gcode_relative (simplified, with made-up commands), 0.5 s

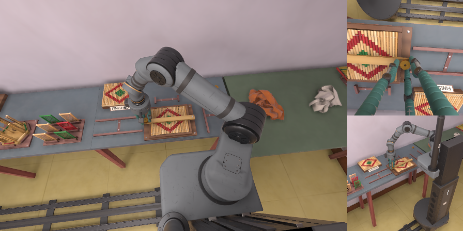R 440 277 58, 0 0 -100, -72 69 0, 36. Base. Head -6 61. Camera 5 161 863, 48 -5 -87, -11 -99 0

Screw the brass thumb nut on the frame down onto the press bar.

G91 G1 X0.4 Y0.1 Z0.1 A0.2 B-0.1 C59.1 S35.5
